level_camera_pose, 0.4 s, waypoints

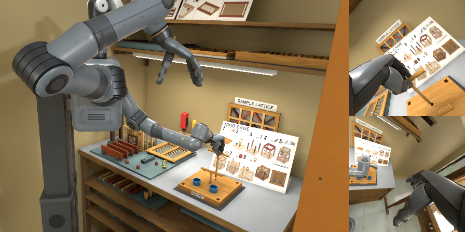R 21 147 876, 0 100 0, 98 0 21, 96, tips 17 -13 122, 29 106 123, 6 107 125, -18 107 121. L 258 570 1307, 23 94 26, -58 34 -74, 5, tips 17 -34 123, 24 -56 125, 6 -56 124, -13 -42 57. Camera 1588, 2 29 96, 100 -6 0
R505537469500600500598500521096t500500500i500500500m500500500r500500500 L565643577523594526442534426005t500500500i500500500m500500500r500500500

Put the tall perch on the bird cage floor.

L565645577523594526442534426000t505469486i498519492m500515492r500499499
